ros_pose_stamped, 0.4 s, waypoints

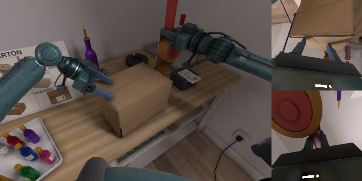R 586 -272 1093, 93 37 -1, -37 93 -3, 22. L 476 -21 949, -10 -71 -70, 99 -14 0, 70. Base. Head -15 44. Camera 108 -22 1281, 70 -19 -69, -26 -97 0
right_pose: {position: {x: 0.5860, y: -0.2719, z: 1.0930}, orientation: {x: -0.146, y: 0.697, z: 0.122, w: 0.691}}
right_gripper: {position: 0.0219}
left_pose: {position: {x: 0.4760, y: -0.0214, z: 0.9487}, orientation: {x: 0.695, y: 0.605, z: -0.292, w: 0.257}}
left_gripper: {position: 0.0701}
base: {forward: 0.0000, left: 0.0000, turn_left: 0.000}
head: {pan: -0.262, tilt: 0.767}

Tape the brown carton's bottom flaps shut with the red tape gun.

right_pose: {position: {x: 0.5830, y: -0.2625, z: 1.1209}, orientation: {x: -0.149, y: 0.695, z: 0.122, w: 0.692}}
right_gripper: {position: 0.0004}
left_pose: {position: {x: 0.4773, y: -0.0208, z: 0.9388}, orientation: {x: 0.692, y: 0.614, z: -0.286, w: 0.251}}
left_gripper: {position: 0.0700}
head: {pan: -0.255, tilt: 0.765}
